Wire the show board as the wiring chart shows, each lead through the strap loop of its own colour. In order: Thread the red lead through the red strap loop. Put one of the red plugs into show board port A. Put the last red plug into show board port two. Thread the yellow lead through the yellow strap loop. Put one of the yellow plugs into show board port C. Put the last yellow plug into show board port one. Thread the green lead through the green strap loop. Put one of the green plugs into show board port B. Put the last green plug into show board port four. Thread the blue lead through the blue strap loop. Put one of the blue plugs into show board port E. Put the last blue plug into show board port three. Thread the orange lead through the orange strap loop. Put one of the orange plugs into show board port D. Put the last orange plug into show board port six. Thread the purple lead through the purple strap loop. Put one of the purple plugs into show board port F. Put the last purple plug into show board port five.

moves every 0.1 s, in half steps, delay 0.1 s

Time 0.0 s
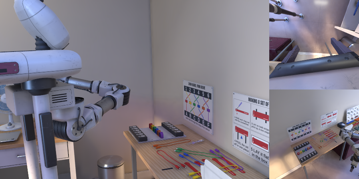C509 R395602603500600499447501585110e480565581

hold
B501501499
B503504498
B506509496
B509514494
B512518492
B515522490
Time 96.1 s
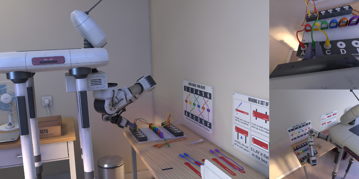C509 R496646711582546534539500408011e518565670

R502504501
R502500501
R502496501
hold
hold
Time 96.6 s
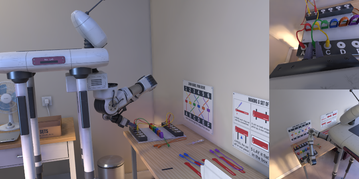C509 R496646711580549534539500408011e519564669

R502496500501500498511
hold
hold
hold
R496500499500500500500
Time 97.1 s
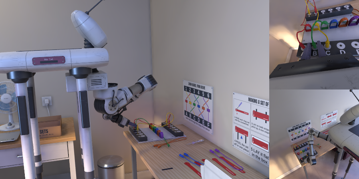C509 R497645711580549534539500408022e519563668

R482492494
R466478486499500502500
R461460483494500510500
R467446484491500521500e517458471
R487436491485498533500
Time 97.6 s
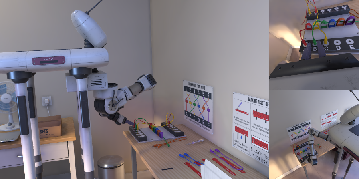C509 R490639709578553533539500408022e518562669

R510436498481492540500
R543452506478482545500
R570474507476472545500e601500343
R591492500473464542500e598540333
R596504486473458540500
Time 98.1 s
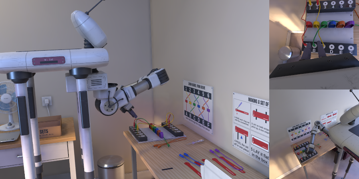C509 R498628709550582529552499414022e535552643

R593514460470454536500
R586516433468452535500
R576518409465452532500
R569520396462452530500
R561522388459454525500e499504420
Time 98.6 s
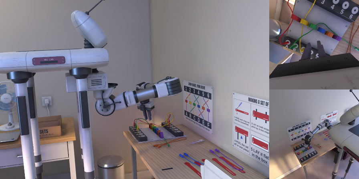C509 R518631697515597518578499438022e547561605

R556522385458456521500
R553522384457456517500
R553524382456456515500
R551524384455458511500
R550526388454458507500
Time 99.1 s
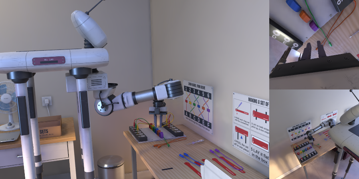C509 R533637665494598481597501475022e547562589

R549534399457460502500
R548542414461464500500
R538540439468472498500
R526534465479480497500
R513520486
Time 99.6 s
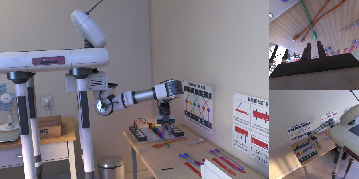C509 R544646644501587451600501504022e546562588

R505508497
hold
hold
R500514498500498500500
R501528496502496500500
R500540494502494500500
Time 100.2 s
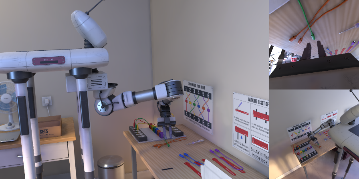C509 R545648642504586449600500507022e547563589

R500540494
R501534496502496500500
R502526500
R500514500
hold
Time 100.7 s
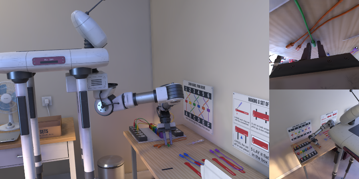C509 R545657641506586450599499511022e548567589

R500502500
hold
hold
R500502500500500502479
hold
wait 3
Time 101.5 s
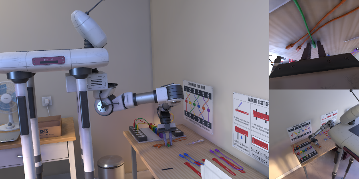C509 R545657641505587450599500511022e548568589

hold
hold
hold
R500490500502502500500
R500470500506506500500
R503444512513512501500
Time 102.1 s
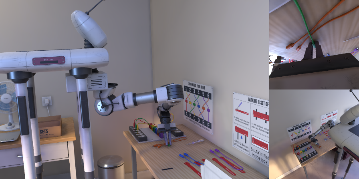C509 R545656641505587451599500510011e548567588

R506424532519516501500
R514418563525520502500
R522424587529522501500
R526430605529522499500e505496528
R528434611528522497500
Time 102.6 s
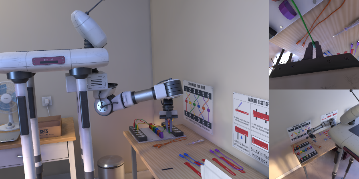C509 R549638655498595469600500494011e546561585

R526436611530522497500
R528436611530524495500
R528436611533526492500
R526440613537530491500
R525454607542540485500
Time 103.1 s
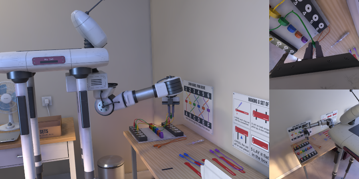C509 R556622683499600495596500473011e547559595

R522470596548554478500
R518490580552564470500
R514504565553568464500e497490486
R512522547549564457500e497492503
R508540531545560450500e501502520
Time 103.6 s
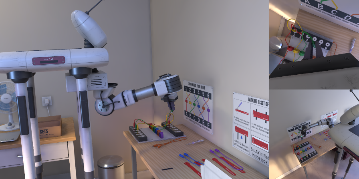C509 R561618704529591528571499430011e546556597

R506554515541548449500
R503562503535534450500
R500564494526524456500
R500562492520518464500
R500556494514512474500
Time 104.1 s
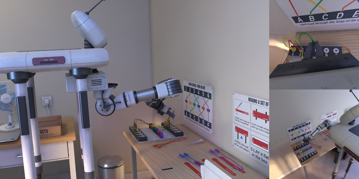C509 R562631706572560535544500410011e548563605

R500548498508508484500
R500532498504504491500
R500516498501502496500
hold
hold
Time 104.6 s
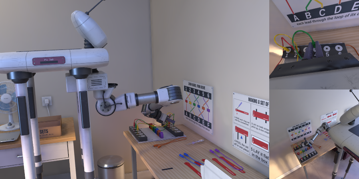C509 R562640705580550534539500408011e549573610

R500510502e500502506
R500520502e500506508
R500526502
R500524500502500500500
R502522500
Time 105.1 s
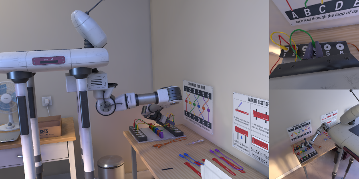C509 R562643706580550534539500408011e549574612

R500524500500500500500
R500526500
R500530500
hold
R500520500
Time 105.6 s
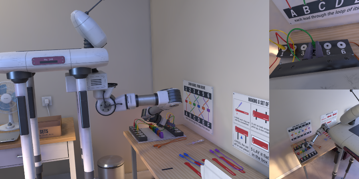C509 R562646706581547534539500408011e549578612

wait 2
R500514500
R500508500
R500502500
R500498500
hold
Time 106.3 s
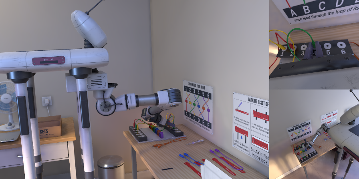C509 R562646706580549534539500408011e549577612

hold
hold
R500498500500500500510
hold
hold
hold
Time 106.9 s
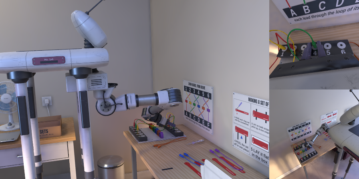C509 R562646706580549534539500408021e549577612

R498498499
R482490492e500488500
R467480485
R461462483496500507500
R465450484492500518500
R479438491486500528500
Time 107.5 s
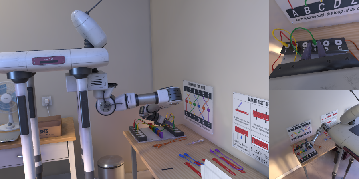C509 R557642704579551534539500408021e549574611

R491436496484500535500
R498446500487500530500e494456477
R500462500491500523500e494468485
R498482500
hold
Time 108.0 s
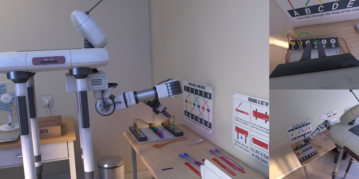C509 R554628702564571527539500408021e548563605

R500500500
hold
hold
B500498500
B500493500
B500485500
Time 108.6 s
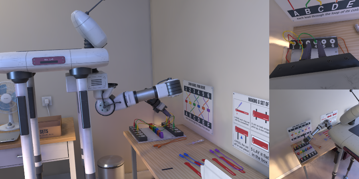C509 R554627702563573527539500408021e548563604

B501476499
B501469499
B501464499
B501460500
B501458499
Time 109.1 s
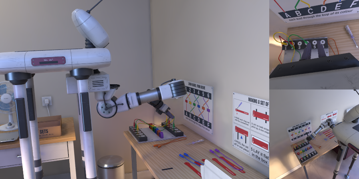C509 R558627688564573527539500408021e551563592

B501459499
B501461499
B501465500
B501470499
B501477499
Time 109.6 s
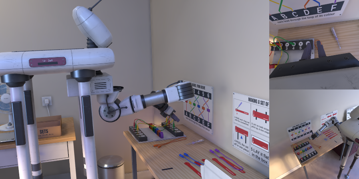C509 R564627669564572527539500408021e557563573

B501484499
hold
hold
hold
hold
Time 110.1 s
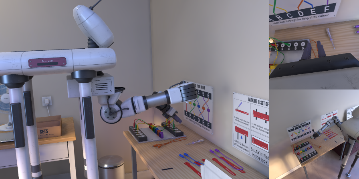C509 R566627664564572527538500408021e559563566

hold
hold
hold
R500502482497490505495
R500506459494476510500
